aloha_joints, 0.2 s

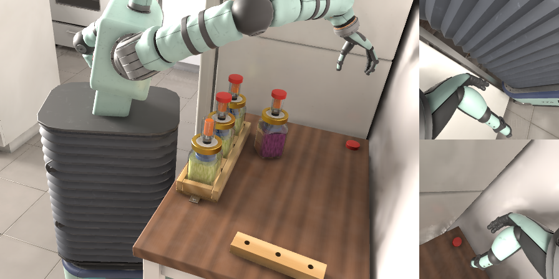R joints 129 52 -107 73 -104 72 -146, 673 -160 1082, 0 0 -100, 99 -10 0, 66, tips 13 0 105, 17 78 106, 4 79 105. L joints -44 24 -6 98 96 -40 -96, 53 285 513, 0 0 -100, -65 76 0, 81, tips 13 10 103, 18 -89 104, 3 -89 105. Torso joints 180. Base. Camera 183 -1212 1521, 9 83 -55, 100 -5 8
[-0.762, 0.418, -0.103, 1.703, 1.676, -0.695, -1.674, 1.00, 0.013, 0.010, 0.103, 0.018, -0.089, 0.104, 0.003, -0.089, 0.105, 2.258, 0.907, -1.872, 1.269, -1.819, 1.257, -2.551, 0.82, 0.013, 0.000, 0.105, 0.017, 0.078, 0.106, 0.004, 0.079, 0.105, 0.180, 0.000, 0.000, 0.000]

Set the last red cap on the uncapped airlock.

[-0.760, 0.417, -0.104, 1.699, 1.676, -0.695, -1.675, 1.00, 0.013, 0.010, 0.103, 0.018, -0.089, 0.104, 0.003, -0.089, 0.105, 2.268, 0.903, -1.894, 1.273, -1.805, 1.240, -2.503, 0.81, 0.013, 0.000, 0.105, 0.017, 0.078, 0.105, 0.004, 0.078, 0.105, 0.181, 0.000, 0.000, 0.000]
